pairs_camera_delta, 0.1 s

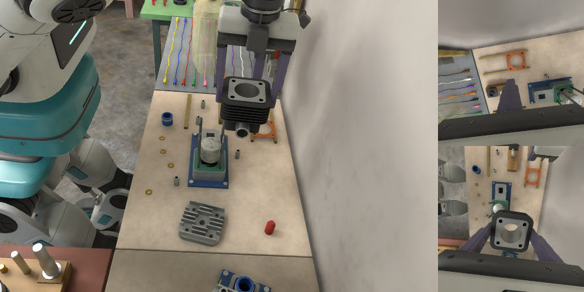R 53 -96 648, -8 71 70, 99 11 0, 93. L 97 -164 893, -8 70 71, -2 71 -71, 0. Base. Camera 644, 8 -71 -70

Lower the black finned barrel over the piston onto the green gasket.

R: position x=-11 y=-9 z=-1 rotation rx=-1.5 ry=+11.9 rz=+12.0 grip=-12 | L: position x=+0 y=+0 z=+0 | base forward=+0 left=+0 turn_left=+0.0
